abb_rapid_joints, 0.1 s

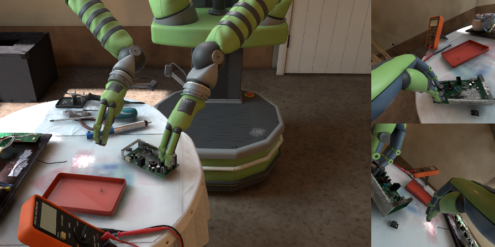R joints 37 63 40 103 -164 62 104, 788 -306 53, 46 -29 -84, 87 -4 49, 0, tips 15 33 146, 23 43 143, 6 44 144. L joints -11 79 19 51 -67 23 50, 843 -126 49, 3 -24 -97, -98 20 -8, 24, tips 15 -20 147, 24 -56 146, 6 -61 143. Torso joints 275. Camera 1600 -34 604, -85 -6 -52, -6 100 -2
T_ROB_R: MoveAbsJ [36.6,63.3,40.5,102.6,-163.9,61.5,104.3], vmax, fine, tool0;
T_ROB_R: g_MoveTo 0.0;
T_ROB_R: Set_thumb [14.5,32.6,146.4];
T_ROB_R: Set_index [22.9,42.6,143.2];
T_ROB_R: Set_middle [6.4,44.0,143.7];
T_ROB_L: MoveAbsJ [-10.9,79.1,19.1,51.4,-67.0,23.0,50.4], vmax, fine, tool0;
T_ROB_L: g_MoveTo 23.9;
T_ROB_L: Set_thumb [14.6,-19.7,146.8];
T_ROB_L: Set_index [24.5,-55.7,146.4];
T_ROB_L: Set_middle [6.4,-61.4,143.2];
Set_torso [275.4];

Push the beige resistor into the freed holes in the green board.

T_ROB_R: MoveAbsJ [36.6,63.3,40.5,102.6,-163.8,61.5,104.3], vmax, fine, tool0;
T_ROB_R: Set_thumb [15.4,39.8,146.1];
T_ROB_R: Set_index [21.9,39.9,141.7];
T_ROB_R: Set_middle [6.1,41.3,142.3];
T_ROB_L: MoveAbsJ [-10.7,79.1,19.6,51.5,-67.4,23.1,50.5], vmax, fine, tool0;
T_ROB_L: g_MoveTo 8.5;
T_ROB_L: Set_thumb [21.3,-57.9,143.7];
T_ROB_L: Set_index [17.2,-23.8,129.0];
T_ROB_L: Set_middle [5.8,-49.2,138.5];
